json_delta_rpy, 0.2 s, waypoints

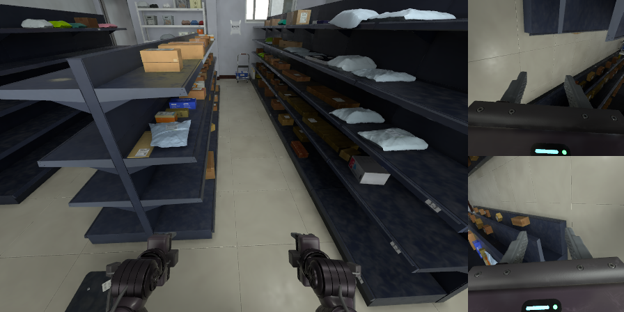R 451 -189 872, 70 0 -71, -71 0 -70, 60. L 453 191 873, 71 0 -70, 70 0 71, 60. Base. Head 0 34. Camera 140 0 1425, 82 0 -57, 0 -100 0

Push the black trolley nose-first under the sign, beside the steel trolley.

{"right": {"position": {"x": 0.0, "y": 0.2, "z": 0.0}}, "left": {"position": {"x": 0.0, "y": 0.3, "z": -0.1}}, "base": {"forward": -38.0, "left": 17.2, "turn_left": -0.1}, "head": {"pan": 0.0, "tilt": 0.1}}
